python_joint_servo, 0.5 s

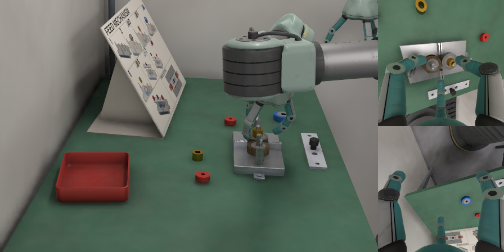R joints 98 33 -88 99 -122 116 118, 501 -145 174, 0 0 -100, 0 100 0, 142, tips 0 -82 147, 71 41 147, -71 41 147. L joints 85 68 -91 134 -139 87 30, 432 281 88, 36 -10 -93, 90 -22 37, 66, tips 0 41 147, 36 -20 147, -36 -21 147. Torso joints 379. Base. Camera -421 1199 605, 70 -59 -39, -63 -77 3
right.servo_j([1.702, 0.571, -1.541, 1.734, -2.124, 2.028, 2.064])
right.gripper.move(0.142)
right.move_thumb(0.000, -0.082, 0.147)
right.move_index(0.071, 0.041, 0.147)
right.move_middle(-0.071, 0.041, 0.147)
left.servo_j([1.477, 1.193, -1.593, 2.343, -2.426, 1.518, 0.518])
left.gripper.move(0.066)
left.move_thumb(0.000, 0.041, 0.147)
left.move_index(0.036, -0.020, 0.147)
left.move_middle(-0.036, -0.021, 0.147)
torso.move(0.379)
base.move(0.000, 0.000, 0.000)

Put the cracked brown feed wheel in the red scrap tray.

left.servo_j([1.377, 1.182, -1.621, 2.320, -2.514, 1.441, 0.566])
left.move_thumb(0.000, 0.041, 0.146)
left.move_index(0.036, -0.021, 0.147)
